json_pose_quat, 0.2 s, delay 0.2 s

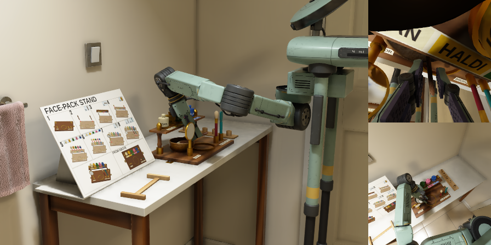R 566 151 883, -40 -22 -89, 49 -87 0, 20. Base. Camera -208 1742 1324, 45 -87 -22, -89 -46 0
{"arm": {"position": [0.566, 0.151, 0.883], "rotation": [0.059, 0.941, 0.244, -0.228], "gripper": 0.020}, "base": [0.000, 0.000, 0.000]}

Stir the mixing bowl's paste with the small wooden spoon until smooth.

{"arm": {"position": [0.560, 0.148, 0.883], "rotation": [0.031, 0.953, 0.239, -0.183], "gripper": 0.024}}
